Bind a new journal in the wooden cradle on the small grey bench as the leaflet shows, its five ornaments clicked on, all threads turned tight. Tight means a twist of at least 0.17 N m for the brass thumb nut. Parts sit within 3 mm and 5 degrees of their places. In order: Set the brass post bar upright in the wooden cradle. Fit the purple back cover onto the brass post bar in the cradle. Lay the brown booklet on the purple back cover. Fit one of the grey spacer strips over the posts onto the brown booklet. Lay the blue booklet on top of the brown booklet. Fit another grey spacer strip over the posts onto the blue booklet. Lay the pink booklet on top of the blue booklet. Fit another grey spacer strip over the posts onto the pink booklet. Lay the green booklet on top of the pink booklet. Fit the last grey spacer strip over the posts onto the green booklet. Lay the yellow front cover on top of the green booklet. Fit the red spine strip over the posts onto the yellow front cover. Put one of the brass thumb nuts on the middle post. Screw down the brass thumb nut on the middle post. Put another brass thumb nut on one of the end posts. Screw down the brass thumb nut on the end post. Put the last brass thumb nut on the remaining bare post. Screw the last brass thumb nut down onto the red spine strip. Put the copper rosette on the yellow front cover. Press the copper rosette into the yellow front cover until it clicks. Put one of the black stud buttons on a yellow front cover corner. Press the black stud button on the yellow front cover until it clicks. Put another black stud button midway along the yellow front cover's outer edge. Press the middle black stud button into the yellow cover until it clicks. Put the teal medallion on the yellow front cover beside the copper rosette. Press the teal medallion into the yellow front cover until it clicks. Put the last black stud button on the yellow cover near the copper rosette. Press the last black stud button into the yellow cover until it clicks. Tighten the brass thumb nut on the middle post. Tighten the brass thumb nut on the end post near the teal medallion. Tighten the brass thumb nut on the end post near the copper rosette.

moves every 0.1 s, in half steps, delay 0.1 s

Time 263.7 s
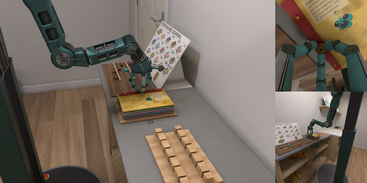C529 R503637502498600499419498442020t500481652i516509652m484509651e426585476

R500500500500482500500t500498500i502501500m498501500
R501500498499430502500t500496500i503502500m497502500
R501500498500396500500i503502500
R502500501500382500500t500497500i504502500
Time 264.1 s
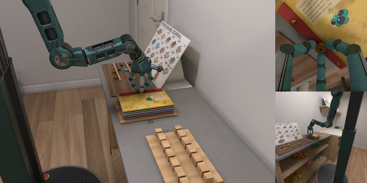C529 R503637502499600499421499439026t500478652i518510652m481511652e426585476

R501500503500376500500t500504501i497498501m503498501
R502500501500376500500t500504501i497498501m503498501
R502500501502376501500t500505500
R502498501501376503500t500502499i498499499m502499499
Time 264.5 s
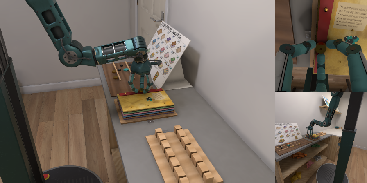C529 R503637502501600499506499400025t500479653i518510653m482510653e440581476

R500498500501398503500t500507497i492495496m508495496
R500498500499444502500t500513495i485491492m515491492
R500500500499506502500t500516493i481489489m518489490
R500500500500568500500
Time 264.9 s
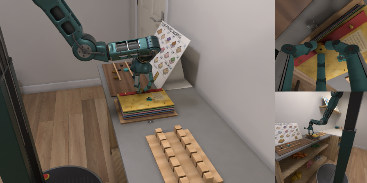C529 R503637502500600500559500419019t500482652i515509652m485509651e448577478

R498500499501606498500
R498500499499622497500i484490491
R500500500500624500500
R500500500501624498500
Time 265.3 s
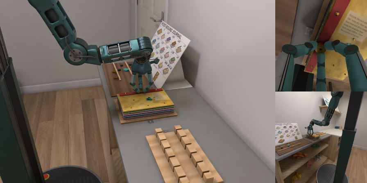C529 R503637502500600499500499400018t500482652i514508651m485509651e438581476

R501500498499622497500t500508496i491494495m509494495
R498500499499618497500t500501500i499499500m501499500
R500500500501602498500t500499500i501500500m499500500
R502500501501560498500t500499500i501501500m499501500
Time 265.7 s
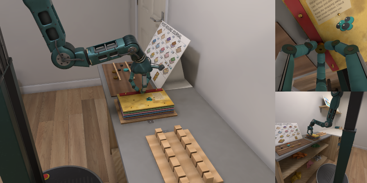C529 R503637502499600499424499436019t500481652i515509652m485509651e426585476

R500500500500508500500t500498499i502501499m499501499
R500500500499450502500t500498499m499501499
R500500500499408502500t500494500i505503500m495503500
R502500501500386500500t500496500i505503501m496503501
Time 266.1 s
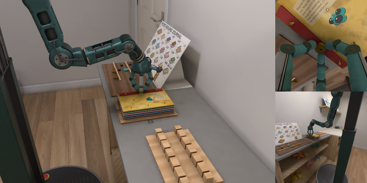C529 R503637502499600499417499445024t500479652i517510651m483510651e425585476

R502500501500378500500t500502500i499500501m500500501
R502500501502374501500
R502500501502376501500t500504500m503498500
R502500501502376501500t500504500i496498500m504498500
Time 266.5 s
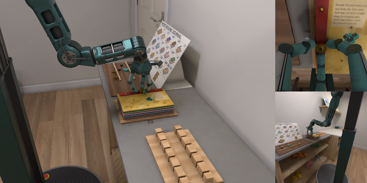C529 R503637502500600499486499401028t500478652i519511652m480511652e435582476

R500498500499384502500t500504500m504498500
R499498502499426502500t500502499i496498498m504498498
R499498502499480502500t500507497i489494494m510494495
R498500499500544500500t500512494i484491490m515491491
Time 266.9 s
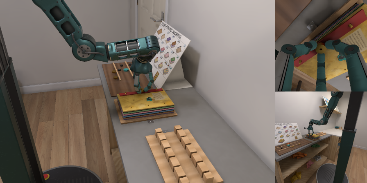C529 R503637502501600499558499418021t500481652i516509653m483510652e448577478

R499500497500594500500i485491491m514492492
R499498497501618498500t500509496i489494495m510494495
R500498500501624498500t500510495i488493494m512493494
R500498500501626498500t500512494i486492492m514492492
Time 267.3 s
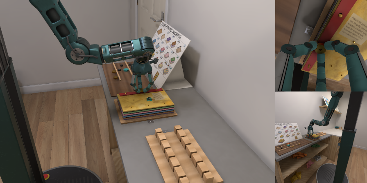C529 R503637502500600499509499400018t500482652i515508651m485509651e439581476

R500498500501624498500t500510496i488493494m511493494
R500498500499618497500t500503499i496498498m504498498
R500498500499612497500t500499500i501500500m499500500
R500498500501578498500t500499500i501501500m499501500
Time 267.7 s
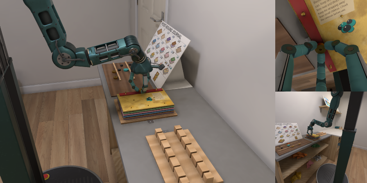C529 R503637502499600499429499429019t500481652i515509652m485509651e427585476

R500498500501534498500t500498500i502501500m499501500
R500500500t500498500i502501500m498501500
Rt500496500i504502500m497502500
Rt500497500
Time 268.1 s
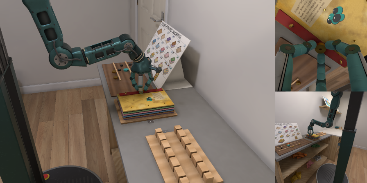C529 R503637502500600500409500458024t500479652i517510652m482510652e424585476

Ri503502500
R500500500500498500500t500499500i503501500m498501500
R500500500500464500500t500499500
R500502500499422502500
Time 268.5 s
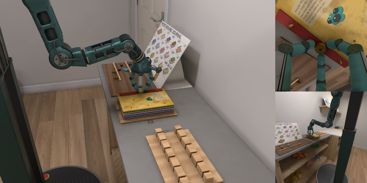C529 R503637502500600499410500457031t500476652i520512652m479512652e424585476

R500502500499392502500i501501501
R502500501500380500500m499500501
R502498501502376501500t500504501i497498501m503498501
R502498501502376501500t500504500
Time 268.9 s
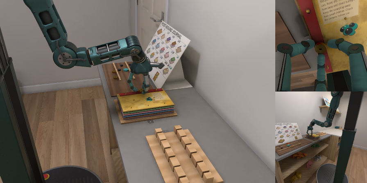C529 R503637502500600499457499410034t500475652i522513652m478513652e430584476

R502500501499376502500t500505500i495497500m505497500
R502500501499378502500t500505500i495497500m505497500
R499498502501408503500t500504498i494497497m506497497
R499498502502454501500t500509496i488493494m512493494
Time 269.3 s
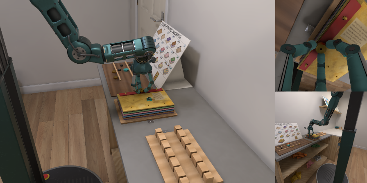C529 R503637502501600499542499409023t500480653i517510653m483510653e445578477

R500500500500518500500t500514493i482490489m517490489
R500500500498578499500
R500498500500614500500
R498498499501622498500t500514493
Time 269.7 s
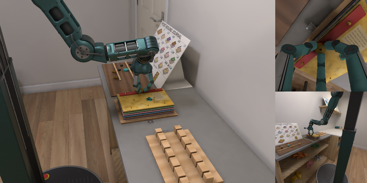C529 R503637502500600499538499408018t500482652i515508651m485508651e444579477

R501498498501624498500
R501498498499624497500i485491492m515491492
R500498500499622497500t500507497i493496496m507496496
R498498499499618497500t500499500i499500500m501500500
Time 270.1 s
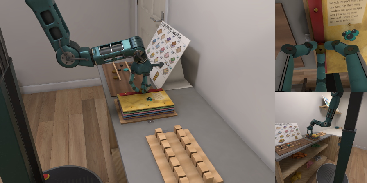C529 R503637502499600499453499412018t500482652i515508651m485508651e430584476

R500498500501594498500i501500500m499500500
R500498500501550498500t500498500i501501500m499501500
R500500500501496498500t500498500i502501500m499501500
R500502500500438500500t500497500i503502500m498501499
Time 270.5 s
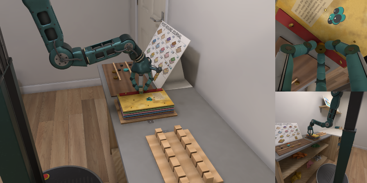C529 R503637502500600499410500457022t500480652i516509652m483510652e424585476

R500502500499402502500t500496500i505503500m496502500
R502500501499384502500m496503500
R502500501500378500500t500504500i497498500m502499501
R502498501502376501500t500504501i497498501m503498501
